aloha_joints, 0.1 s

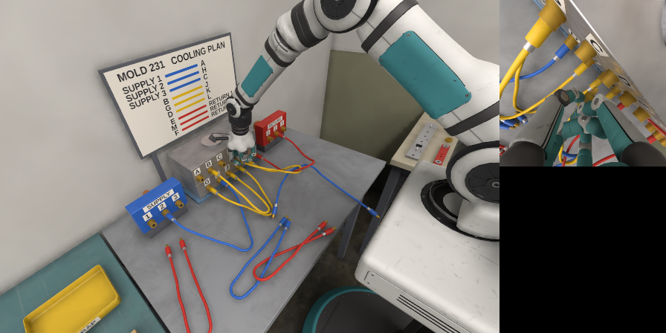R joints 0 45 91 -2 34 99, 684 -3 124, 15 -2 -99, -13 -99 0, 16, tips 0 -8 145, -15 4 119, 12 16 151, -5 19 148, 21 7 91. Torso joints 774. Base. Camera 140 459 678, 57 -53 -63, -73 -68 -9
[-0.003, 0.792, 1.594, -0.036, 0.601, 1.737, 0.10, 0.000, -0.008, 0.145, -0.015, 0.004, 0.119, 0.012, 0.016, 0.151, -0.005, 0.019, 0.148, 0.021, 0.007, 0.091, 0.774, 0.000, 0.000, 0.000]

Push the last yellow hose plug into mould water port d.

[-0.008, 0.786, 1.604, -0.056, 0.580, 1.820, 0.01, 0.000, 0.010, 0.132, -0.016, 0.005, 0.117, 0.002, 0.000, 0.142, -0.001, 0.000, 0.139, 0.020, 0.006, 0.094, 0.774, 0.000, 0.000, 0.000]
